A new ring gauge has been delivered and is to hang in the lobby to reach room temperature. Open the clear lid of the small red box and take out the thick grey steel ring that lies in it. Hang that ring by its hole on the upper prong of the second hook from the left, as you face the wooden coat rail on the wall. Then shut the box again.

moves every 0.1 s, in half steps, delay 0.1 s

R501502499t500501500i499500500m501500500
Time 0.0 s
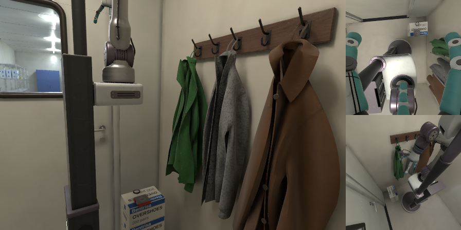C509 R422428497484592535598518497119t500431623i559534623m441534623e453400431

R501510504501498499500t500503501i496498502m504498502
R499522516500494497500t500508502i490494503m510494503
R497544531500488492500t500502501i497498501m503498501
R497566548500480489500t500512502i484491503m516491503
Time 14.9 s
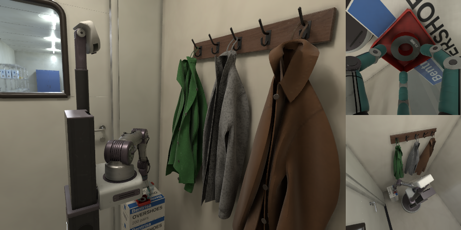C509 R459683538500600500565500576056t500466623i530517623m470517623e455574517

hold
R500508500
R500516500
R499520501
R499520501
R500518500
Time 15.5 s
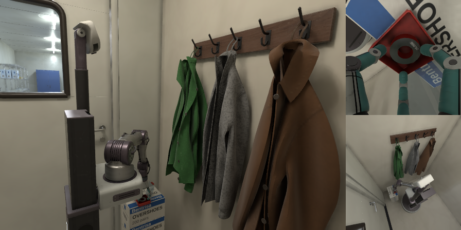C509 R459686539500600500565500576056t500466623i530517623m470517623e455577517

R501514499t500501500i498499500m502499500
R501510499i499500500m501499500
R500508497i499499500
R499508499t500505499i493496498m506496498
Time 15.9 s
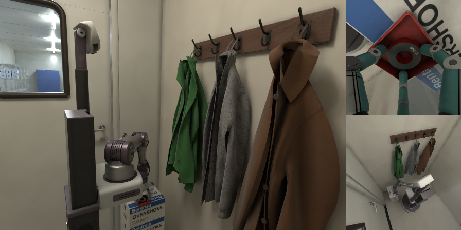C509 R459689539500600500565500576054t500466623i530517623m471517623e455580516

R500508500t500509498i488493497m512493497
Rt500513496i483490494m517490494
R501504499t500498501i502501501m497502501
Rt500503500i495497500m504498500
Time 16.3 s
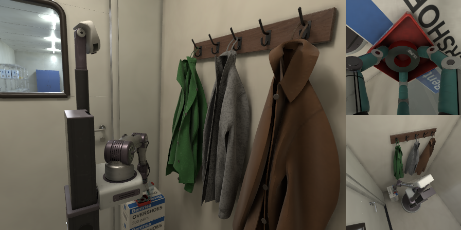C509 R459690539500600500565500576046t500469623i526515623m475514622e455581516

Rt500515496i481489493m518489493
Rt500527489i468481481m532482481
Rt500530486i465480476m534480476
Rm533481477
Rt500528487
hold
Ri465480477
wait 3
R501498499
R500492497
R497480497503500500500
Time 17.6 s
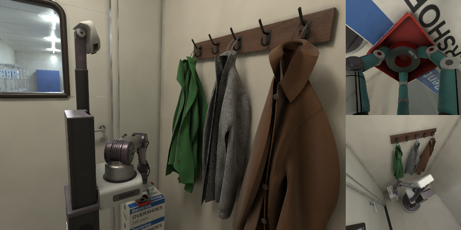C509 R459690539500600500565500576042t500472622i525514622m477513622e455581516

R496466496506500500500
R493450487513498499500
R493438479521498498500
R494432469528500497500
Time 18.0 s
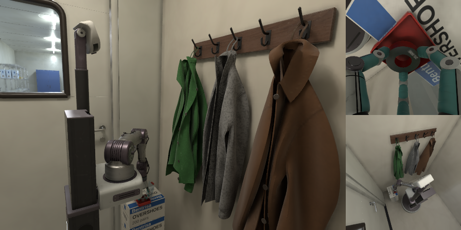C509 R458683538501600505565496576042t500472622i525514622m477513622e455572517

R497434460534500497500
R498436456535500496500
R498442459534500497500
R500456469525502497500i465481477m534482477
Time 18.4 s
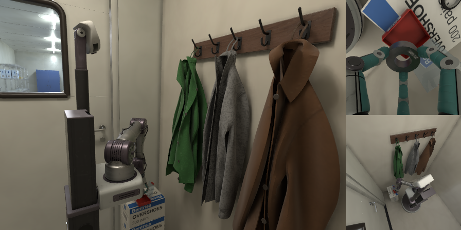C509 R457668531503596528564476573042t500472622i525514622m477513622e454558515

R501472479516502498500
R501488487508500500500
R500498494t500527487i465481477m534482477
Ri465481477m534482477
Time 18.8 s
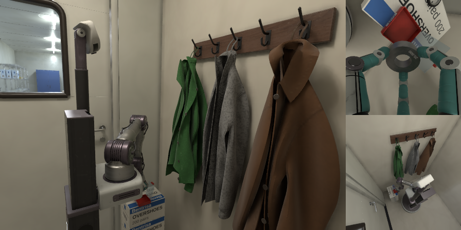C509 R457661526505591541565466568042t500472622i525514622m477513622e455554515

Ri465481477m534482477
R501500499i465481477m534482477
R501496499500500500500i465481477m534482476
R501488499i465481477m534482476e500484497
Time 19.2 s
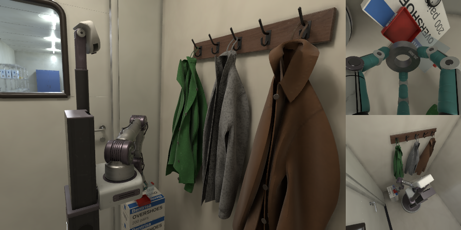C509 R457661526505591541564466568042t500472622i525514622m477513622e454554515

R501480499i465481477m534482476e501476499
R501470499i465481477m534482477e500468500
R500462500i465481477m534482477e500460500
R500456500i465481477m534482476e499452499
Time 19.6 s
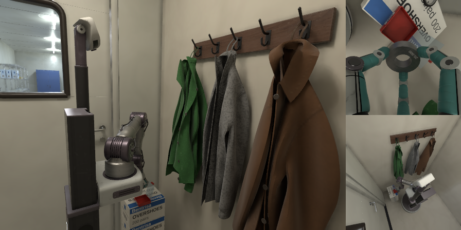C509 R457656526505591541564466568042t500472622i525514622m477513622e455550514

R501448499i465481477m534482476e500446497
R501450499i465481477m534482476e500446497
R501456499i465481477m534482476e500454500
R500458497i465482477m534482476e500454500
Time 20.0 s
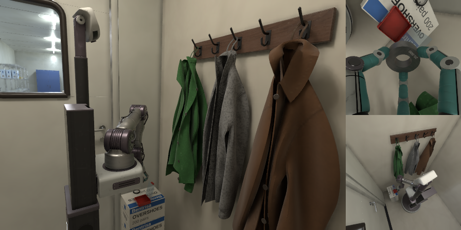C509 R457645526505591541564465568042t500472622i525514622m477513622e454539514

R500456497i464482477m534482476e500454500
R501456499i464482477m534482476e500454500
R501456499i464482477m535483476e500454500
R501456499i464482476m535483476e500454500
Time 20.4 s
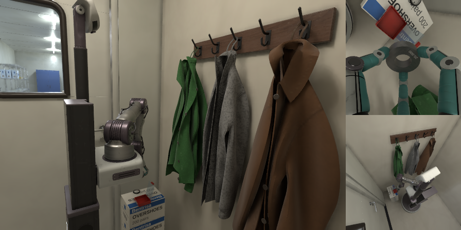C509 R457637526505591541564466568042t500472622i525514622m477513622e454530514

R500456497i464482476m535483476e500452500
R501454499i464482477m535483476e499452499
R501456499i464482477m535483476e500454500
R501456499i464482477m535483476e500454500
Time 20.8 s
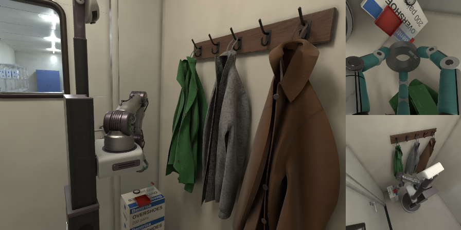C509 R457627526505591541564466568042t500472622i525514622m477513622e454520514

R500456497i464482476m535483476e500454500
R500454497i464482476m535483476e499452499
R501458499i464482477m535483476e500456500
R501456499i464482477m535483476e500454500
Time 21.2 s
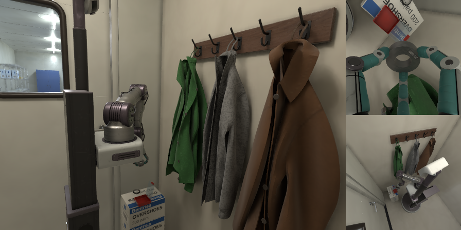C509 R457618526505591541564466568042t500472622i525514622m477513622e454511514

R501454499i464482477m535483476e499450499
R501458499i464482476m535483476e499454499
R501462499i464482476m535483476e500458500
R501460499i464482477m535483476e500458500
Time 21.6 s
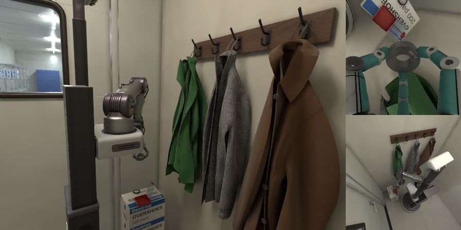C509 R457608526505591541564466568042t500472622i525514622m477513622e455501514

R500458497i464482477m535483476e500456500
R500456497i464482476m535483476e500454500
R500456497i464482476m535483476e500454500
R501460499i464482476m535483476e500456500
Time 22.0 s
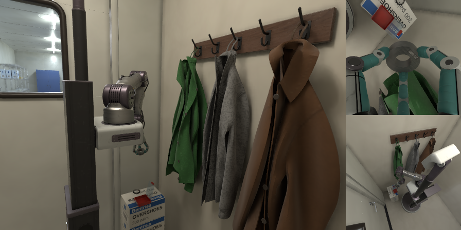C509 R457598526505591541564466568042t500472622i525514622m477513622e454493514

R501466499i464482477m535483476e500464500
R501474499i464482477m535483476e500472503
R501484499i464483476m535483476
R501492499i464483476m535483476
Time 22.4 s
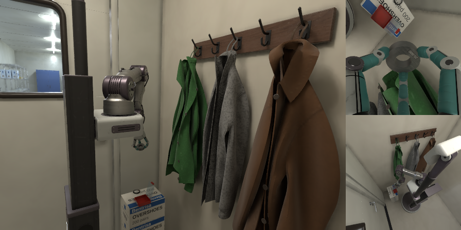C509 R457592526505591541564466568042t500472622i525514622m477513622e454485514

Ri464483476m535484476
Ri464483477m535484476
Ri464483477m535484476
Ri464483477m535484476
Ri464483476m535484476
R504486499501502501500i464483476m535484476
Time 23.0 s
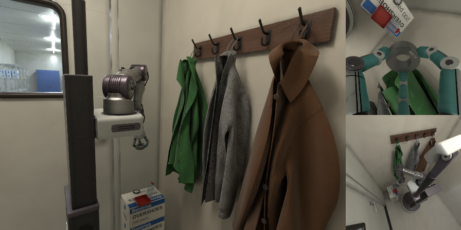C509 R457591526505591541564466568042t500472622i525514622m477513622e455484514

R507470501501504501500i464483476m535484476
R513442501503508503500i464483477m535484476
R518418504504512501500i464483477m535484476
R524402504506514503500i464483477m535484476
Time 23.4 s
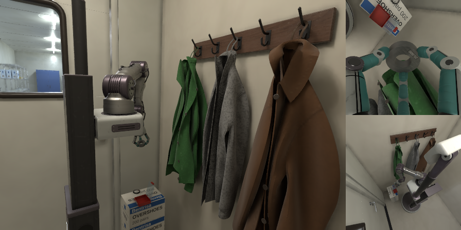C509 R458585527506591542567465566042t500472622i525514622m477513622e455478512

R525398506506514503500i464483477m535484476
R525396506506516503500i464483477m536484476
R527394504506516503500i464483477m536484476
R528394503506516503500i463483477m536484476
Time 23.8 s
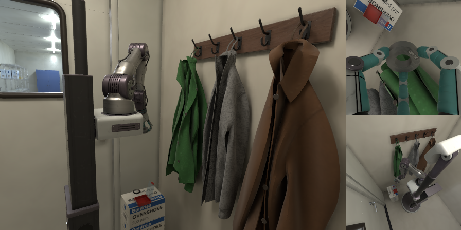C509 R462563528508589545574464557042t500472622i525514622m477513622e457457499

R528394503506514503500t500527488i463483477m536484476
R527394504506514503500i463483477m536484476
R527394504506514503500i463483477m536484476
R528394503506516503500i463483477m536484476
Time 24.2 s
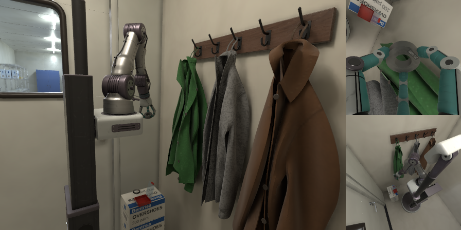C509 R467544529511588547580464549042t500472622i525514622m477513622e455440480

R528394500509516503500i463483477m536484476
R528394500509516503500i463483477m536484476
R528396500509514503500i463483477m536484476
R528396500510514501500i463483476m536484476
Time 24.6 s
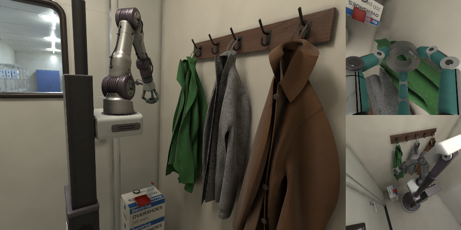C509 R473519529515585550586463536042t500472622i525514622m477513622e452432461

R530396498511514500500i463483476m536484476
R528396497511514500500i463483476m536484476
R528396497513514501500t500526488i463483476m536484475
R527396496513516501500i463483476m536484475
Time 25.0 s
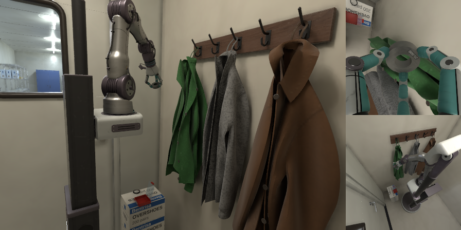C509 R478497530520581555589462524042t500472622i525514622m477513622e449430449

R528396494514516500500i463483476m536484475
R528398494516514498500i463483476m536484475
R527398493517514497500i463483476m536484475
R527398493518514498500i463483476m536484475
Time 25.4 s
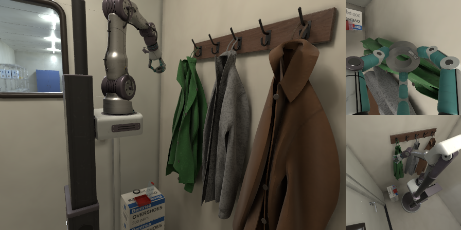C509 R483474529526576560591461511042t500472622i525514622m477513622e447430443

R527396490520514497500i463483476m536484475
R527398490521514496500i463483476m536484475
R527398490523514497500i463483476m536484475
R525402489523512497500i463483476m536484475
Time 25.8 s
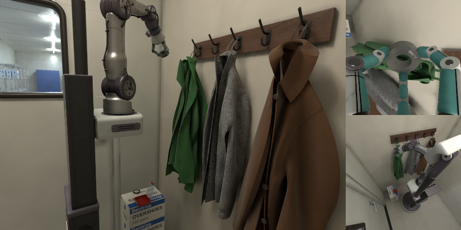C509 R488452528533567567591459496042t500472622i525514622m477513622e446430440

R524408490521512496500i463483476m536484475
R520430491518508496500i463483476m536484475
R514454494513506496500i463483476m536484475
R508478494i463483476m536484475
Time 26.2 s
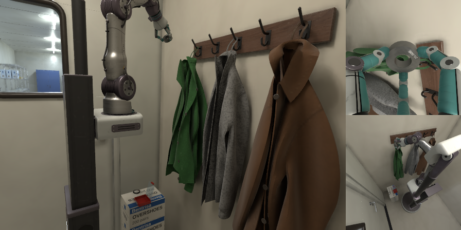C509 R493433526540556573589458483042t500472622i525514622m477513622e446430442

R504494496i463483476m536484475
Ri463483476m536484475
R501502499i463483476m536484475
Ri463483476m536484475
Ri463483475m536484475
Ri463483476m536484475
R503502497i463483476m536484475
Ri463483476m536484475
Ri463483476m536484475
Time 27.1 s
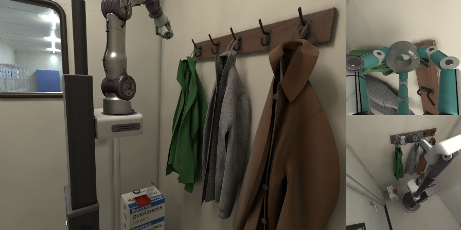C509 R494430526542553574588457481042t500472622i525514622m477513622e446430442

Ri463483476m536484475
Ri463483476m536484475
R506500497499502501500i463483476m536484475
R513498496497504503500i463483476m536484475
R525496489492508506500i463483476m537484475
R544494479485514510500t500525489i463483476m537484475
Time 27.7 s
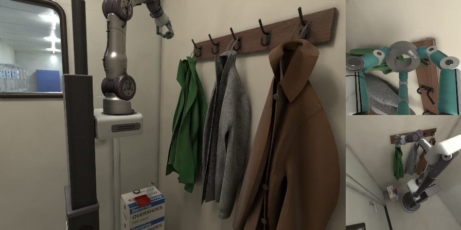C509 R495429525543555572589458480042t500472622i525514622m477513622e447430443

R559492469482520513500i462483476m537484475
R570490460483524511500i462483476m537484475
R575490447487526510500i462483476m537484475e553508549
R576492434490530507500i462483476m537484475
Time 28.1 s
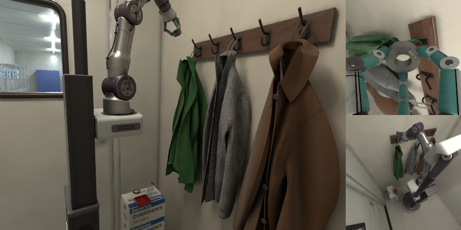C509 R505428520546566560589462473042t500472622i524514622m477513622e455431454

R574490425497530503500i462483476m537484475
R572488419503530497500i462483476m537484475
R563484416506530491500i462483476m537484475
R553482418508528489500i462484475m537484475
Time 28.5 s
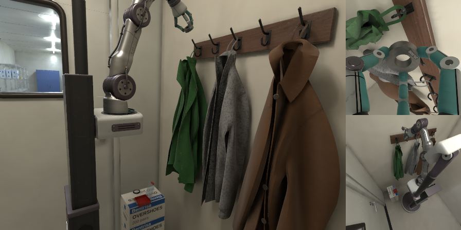C509 R519425506555568548583464457042t500472622i524514622m477513622e462432457

R542482429508524489500i462484475m537484475
R529488447506518489500i462484475m537484474
R520494466504510493500i462484475m537484474
R510498482501506496500i462484475m537485474
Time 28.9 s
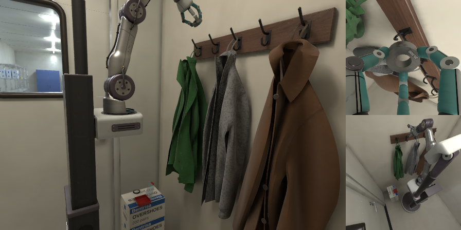C509 R528421493567562541572461442042t500472622i524514622m477513622e459430451

Ri462484475m537485474
Ri462484475m537485474
Ri462484475m537485475
R500502497i462484475m537485475
Ri462484475m537485474
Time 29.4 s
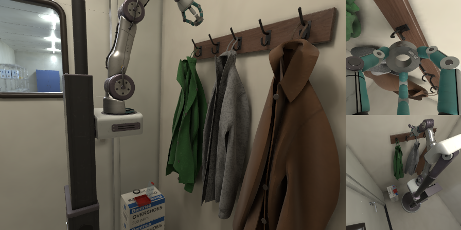C509 R529421491569560540569460440042t500472622i524514622m477513622e458430450

R507508501i462484475m537485474
R517514506499500501500i462484475m537485474
R531524511497502503500i462484475m537485474
R543534517497502506500i462484475m537485474
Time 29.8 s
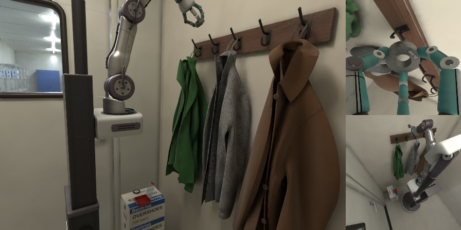C509 R531423492569561539570460440042t500472622i524514622m477513622e459430450

R547538521497502506500i462484475m537485474
R545538520i462484475m537485474
R535536515499500501500i462484475m537485474
R527532513499500501500i462484475m537485474
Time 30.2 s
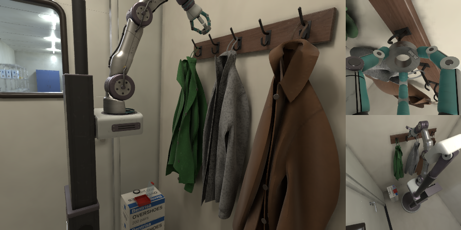C509 R541430496567564538570462440042t500472622i524514622m477513622e465432454

R521526510i462484475m537485474
R517526508i462484475m537485474
R516524507501500499500i462484475m537485474
R513522507i462484475m537485474
